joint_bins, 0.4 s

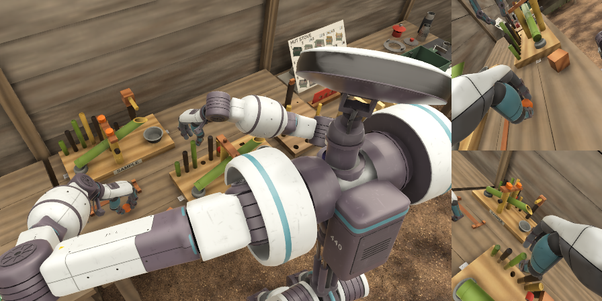R joints 57 13 -62 111 23 -91 45, 586 173 1000, 1 -1 -100, 90 44 1, 35, tips 22 30 153, 30 86 154, 6 86 154. L joints 50 81 -71 96 121 -42 -76, 494 488 830, -1 0 -100, -42 91 0, 20, tips 21 -37 153, 30 -76 155, 6 -78 154. Torso joints 551. Base. Camera -297 423 1985, 60 -26 -76, -39 -92 1

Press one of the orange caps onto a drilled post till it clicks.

128 157 146 148 157 134 105 77 128 128 128 128 128 128 128 128 128 136 130 131 167 93 129 174 11 128 126 127 128 130 127 128 128 128 128 128 128 128
